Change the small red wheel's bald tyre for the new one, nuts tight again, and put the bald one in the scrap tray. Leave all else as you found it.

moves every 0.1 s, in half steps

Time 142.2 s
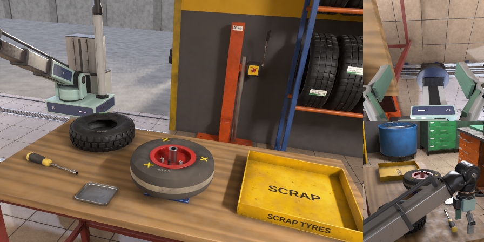C523 R310594514500600500402500522096e312548537

hold
R500496500
R500488500e500488500
R500472500e500472500
R500456500e501458498
R500442500e500442500
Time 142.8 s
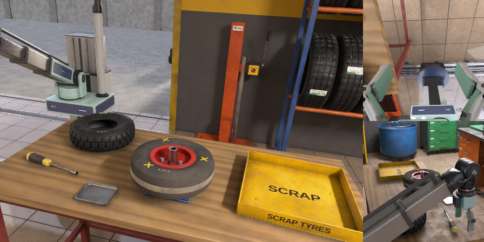C523 R310591514500600500402500522096e312544537

R500432500e500432500
R500430500e499430497
R500434500e498434499
R500438500e500438500
R500440500e500440500
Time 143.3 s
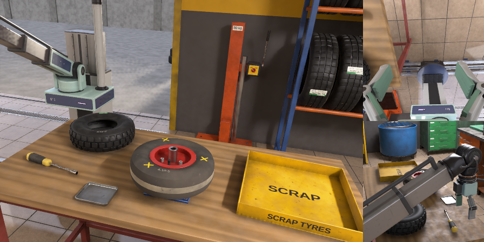C523 R310578514500600500402500522096e312531537

R500438500e498438499
R500440500e500440500
R500442500e500442500
R500444500e500444500
R500446500e500444500
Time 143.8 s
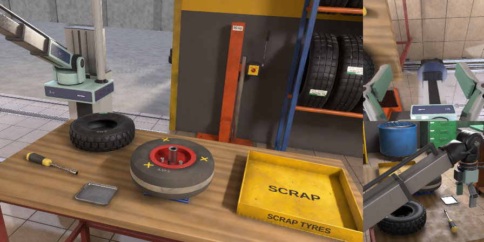C523 R310565514500600500402500522096e312519537

R500442500e500442500
R500446500e500446500
R500454500e498454499
R500468500
Re500482500
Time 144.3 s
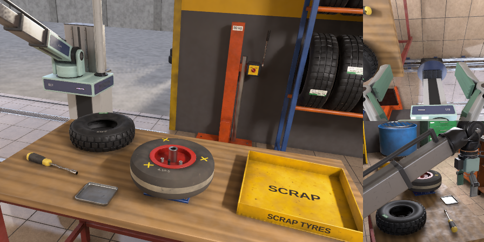C523 R310556514500600500402500522096e312509537

R500494500
hold
hold
hold
B500501500
B500505500
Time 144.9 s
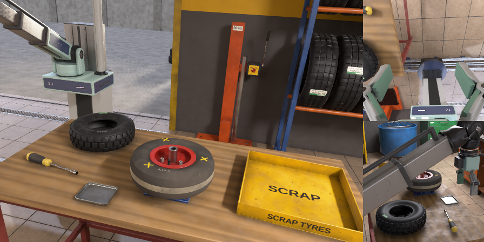C523 R310554514500600500402500522096e312508537

B500512500
B500519500
B500526500
B500533500
B500540500
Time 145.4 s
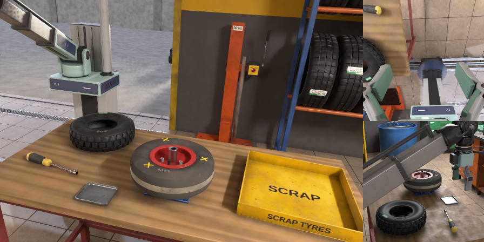C523 R322554511500600500402500522096e322508535

B500546500
B500551500
B500556500
B501561500
B501565500
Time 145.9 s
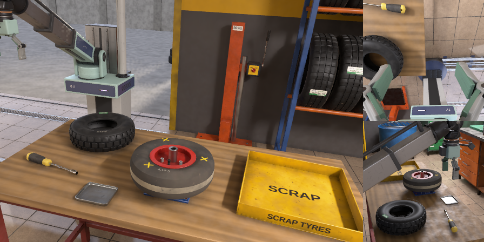C523 R347554505500600499402500522096e349508528

B500568500
B500570500
B500572500
B500574500
B500575500
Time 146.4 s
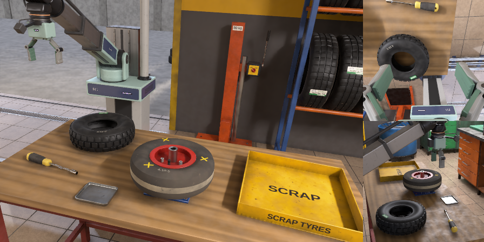C523 R384554497500600500402500522096e386508520

B500575501
B500574501
B501573500
B501571500
B500568500
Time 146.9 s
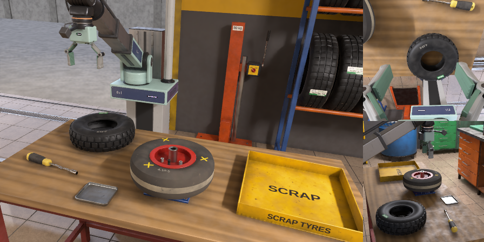C523 R425554487500600500402500522096e424508511

B500564500
B500560500
B500556500
B500551500
B500545500
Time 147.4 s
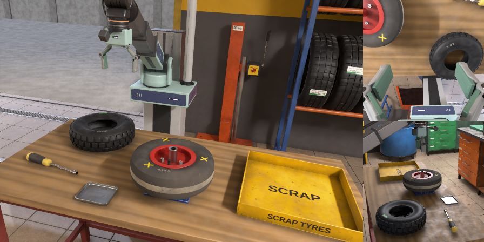C523 R455554481500600500402500522096e454508504

B500539500
B501532500
B501526500
B500519500
B499512500
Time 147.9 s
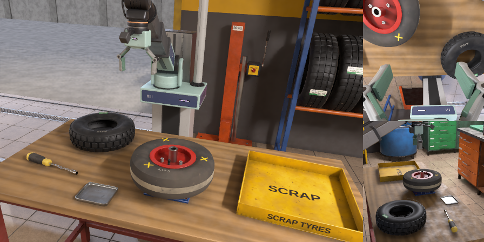C523 R469554478500600500402500522096e470508501

hold
hold
hold
hold
hold
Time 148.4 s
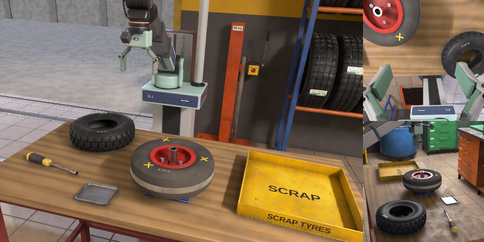C523 R469554478500600500402500522096e471508500

R512506496500454500460
R524510492502408501460
R534514489502368501460
R537516486502356501460
R539516487500350500460
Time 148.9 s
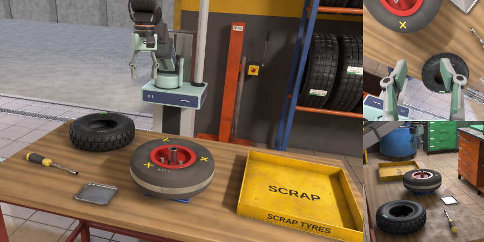C523 R473556476500600500407500464055e475510499

R539516487500350500461
R539516487500350500500
R538516489500350500500
R539516487500350500500
R537516488500356500500
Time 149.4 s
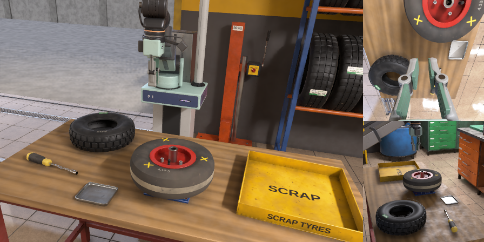C523 R482560473499600500494500400016e482513497

R527512491500396500500
R515508495501440498500
hold
hold
R500500500
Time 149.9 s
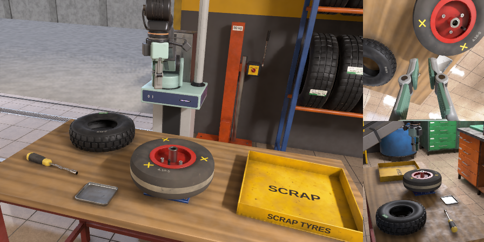C523 R485561472500600500530500405016e485514495

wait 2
R506526483500516500500
R510550468500536500500
R513568456500576500500
R513568456499612502500
R512566457499638502500
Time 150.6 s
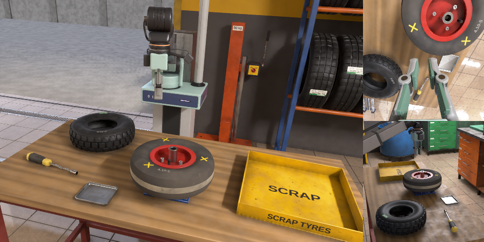C523 R486570467500600500497500400016e486522490

R513564460500648500500
R511564459500652500500
R513562460500654500500
R513564460500656500500
R514562458500656500500
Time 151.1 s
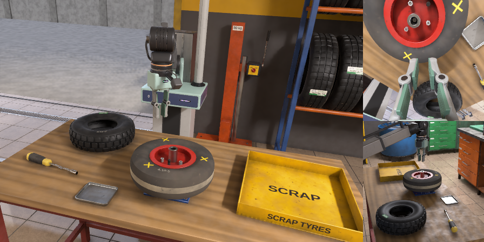C523 R489583459500600501412500453016e488533482

R511564459500654500500
R511562459500654500500
R512564462500654500500
R511564466500654500500
R508560473499654502500
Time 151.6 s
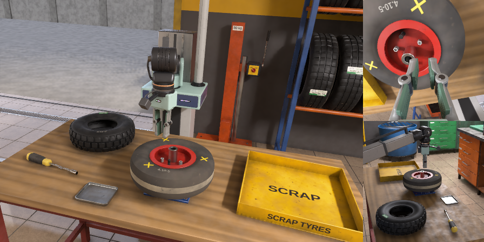C523 R491596451500600501416500555016e490544475

R505552482499648502500
R504532491500608500500
R501518496498562499500
hold
hold
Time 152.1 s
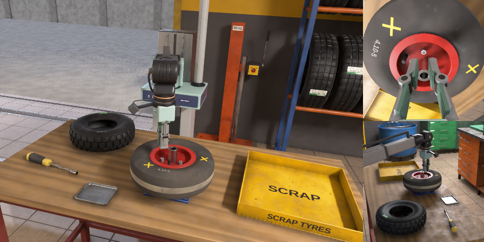C523 R492602448500600500469500595016e491550473

hold
hold
R500516500
R500534500
R500554500
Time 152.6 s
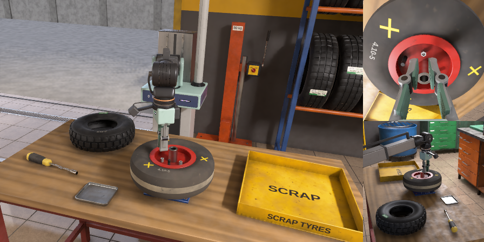C523 R492605448500600500471500596016e491552473

R500562500
R500558500
R500546500
R500530500
hold
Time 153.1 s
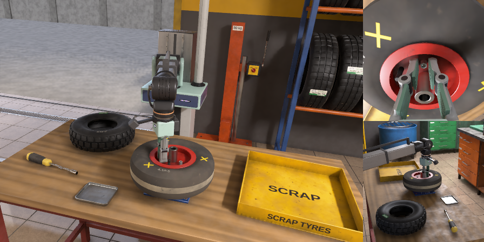C523 R492615448500600500471500596016e491561473

hold
hold
hold
R500500500500500500484
hold
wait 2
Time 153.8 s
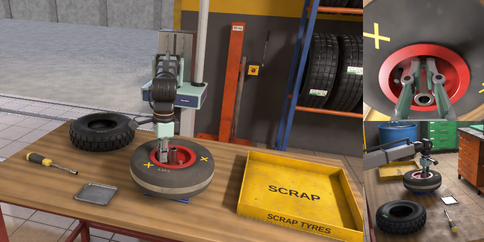C523 R492616448500600500471500596010e491562473

hold
hold
R500498500500476500500
R500498500500430500500
R500498500500388500500
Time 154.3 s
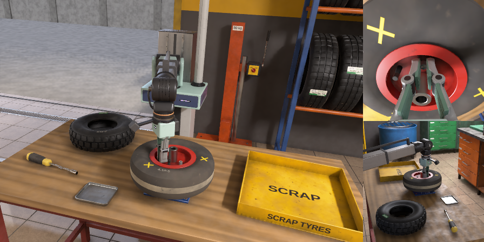C523 R492616448500600500452500588009e491562473

R500498500500362500500
R500498500500352500500
R500498500500348500500
R500498500500348500500
R500498500500348500500
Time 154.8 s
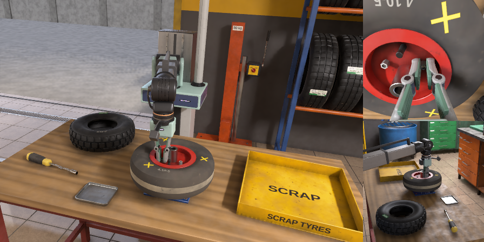C523 R492616448501600501401501516009e491561473

R502498501497348501500
R502498501497346501500
R502498501495344502500
R502498501495344502500
R502498501497346501500
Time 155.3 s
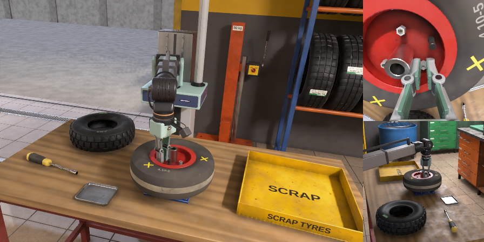C523 R492616448500600500438500422009e491561473

R502498501498346499500
R502498501498348499500
R502498501500348500500
R502498501500348500500
R502498501500348500500
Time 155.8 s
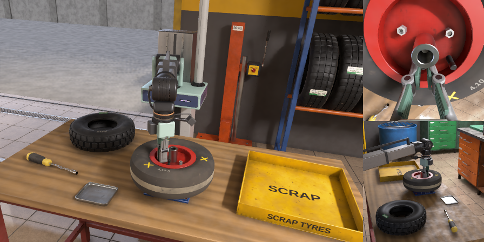C523 R492616448500600500547500412009e491561473

R502498501500372500500
R502498501500418500500
R502500501500460500500
hold
hold
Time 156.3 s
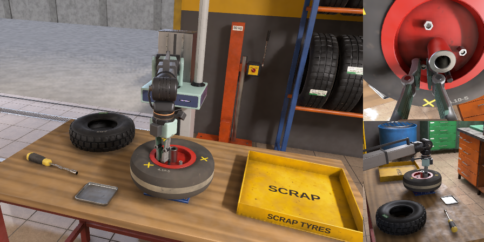C523 R492616448500600500582500443009e491561474

hold
R502500501501500498510
R502500501501502498505
hold
hold
R498498499500506500500
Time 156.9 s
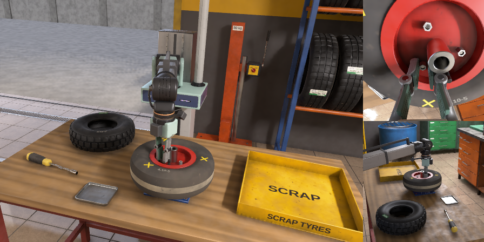C523 R492615448500600500582500443014e491561474

R498490499500528500500
R496480499500556500500
R496482499500592500500
R496488499500622500500
R498496499500640500500
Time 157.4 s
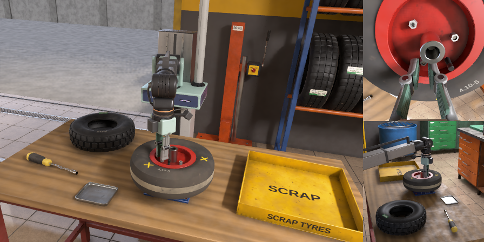C523 R492613448500600500559500419014e491559473

R500500500500648500500
R500500500500650500500
R500500500500650500500
R500500500500650500500
R500500500500650500500
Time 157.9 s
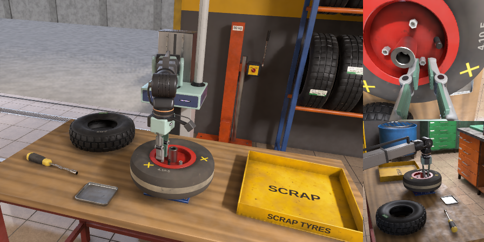C523 R491613448500600500453499412014e491559473

R500500500501652498500
R501500498501652498500
R500500500501652498500
R500500500500650500500
R502502501500650500500
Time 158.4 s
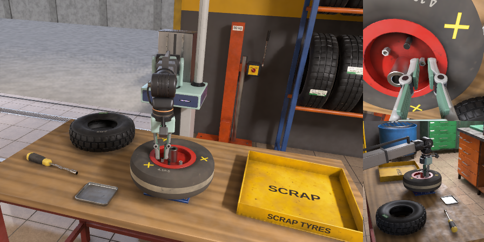C523 R491613448500600500400500497014e490559473

R500500500500650500500
R501500498500652500500
R500500500500652500500
R502500501500652500500
R504502501500646500500
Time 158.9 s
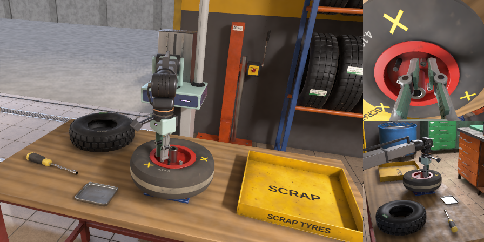C523 R492613448500600500448500585014e491559473

R504508501500624500500
R502516501500594500500
R500514500500558500500
R500510500
hold
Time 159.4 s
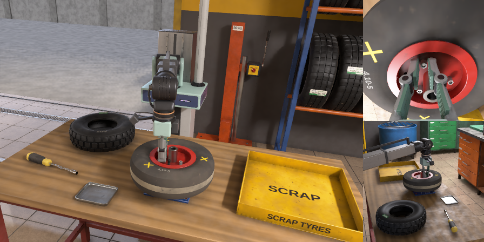C523 R492615448500600500506500600014e491561473

hold
hold
hold
R500500500500500500486
hold
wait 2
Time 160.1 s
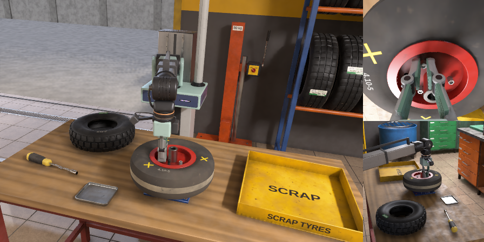C523 R492615448500600500509500600010e491561473

hold
hold
R500498500500474500500
R500498500500430500500
R500498500500388500500
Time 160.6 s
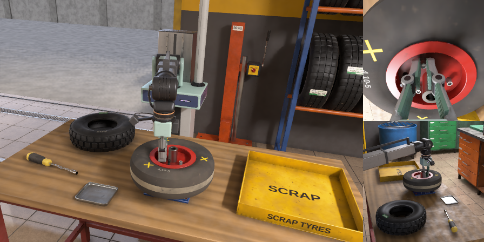C523 R492615448500600500496500600009e491561473

R500498500500364500500
R500498500500354500500
R500498500500350500500
R500498500500348500500
R500498500500348500500
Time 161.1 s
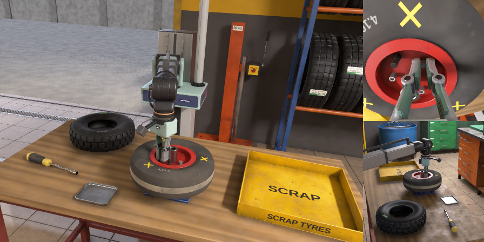C523 R492615448500600500421500561009e491561474

R500498500500350500500
R500498500499348502500
R502498501497348501500
R502498501500348500500
R502498501497348501500
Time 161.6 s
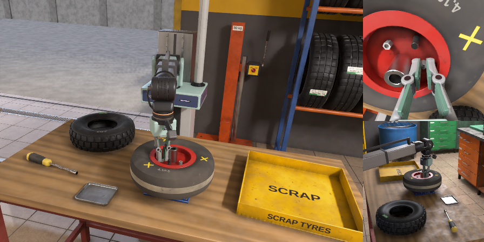C523 R492615448501600501412502453009e490561473

R502498501496348500500
R502498501497348501500
R502498501498348499500
R502498501498348499500
R502498501500348500500
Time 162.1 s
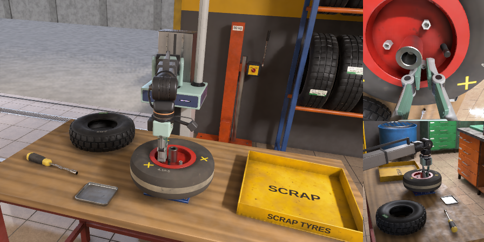C523 R492615448500600500498500400009e491561473

R502498501500348500500
R502498501500350500500
R502498501500374500510
R502498501500418500505
hold
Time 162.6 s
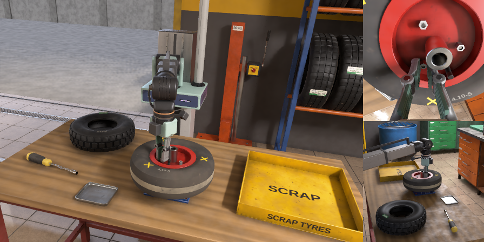C523 R492615448500600500576500435011e491561473

R500500500
R498498499500512500500
R498490499500540500500
R496486499500576500500
R496488499500610500500
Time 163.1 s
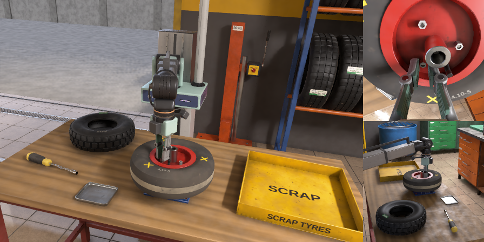C523 R492613448500600500571500430014e491560473

R496494499500632500500
R498498499500644500500
R500500500500650500500
R500500500500652500500
R500500500500652500500
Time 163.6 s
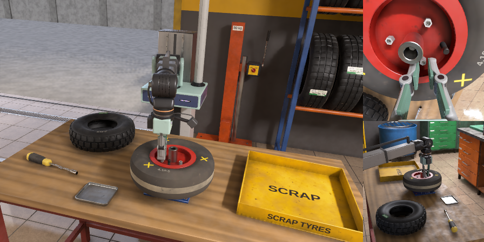C523 R492613448500600500482500402014e491559473

R500500500500650500500
R500500500500650500500
R500500500500650500500
R500500500500652500500
R500500500500652500500
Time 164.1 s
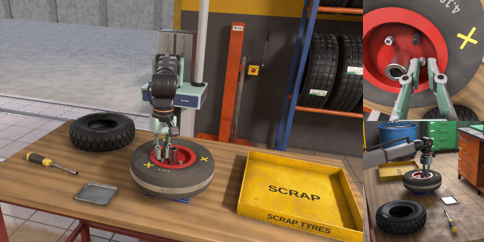C523 R491613448500600500410500456014e491559473

R503500499500652500500
R500500500500650500500
R500500500500650500500
R500500500500650500500
R500500500500652500500
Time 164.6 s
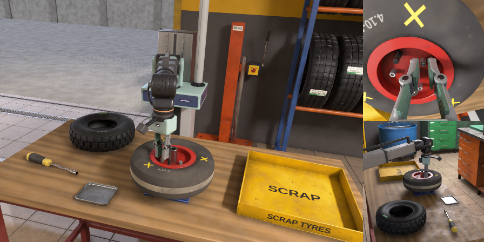C523 R492613448500600500424500564014e491559473

R502500501500652500500
R504504501500636500500
R504512501500610500500
R502516501500576500500
hold
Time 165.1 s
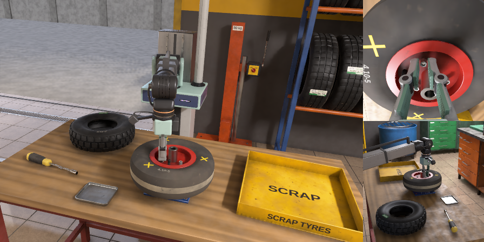C523 R492614448500600500500500600014e491560473

hold
hold
hold
hold
R500500500500500500486
hold
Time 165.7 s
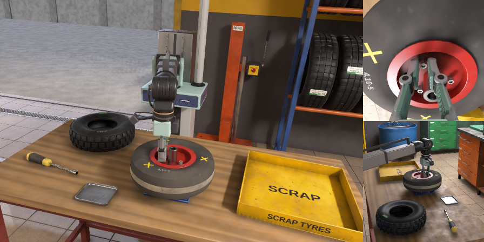C523 R492615448500600500508500600014e491561473

hold
hold
hold
hold
R500500500500476500500
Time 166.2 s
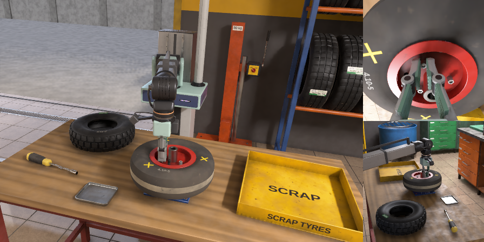C523 R492615448500600500508500600009e491561473

R500500500500430500500
R500500500500388500500
R500500500500362500500
R500500500500354500500
R500500500500350500500
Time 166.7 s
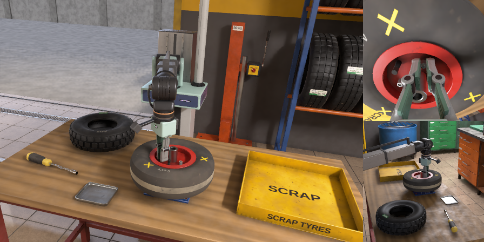C523 R492615448500600500435500576009e491561473

R500500500500350500500
R500500500500350500500
R500500500500350500500
R500500500498348499500
R500500500498348499500
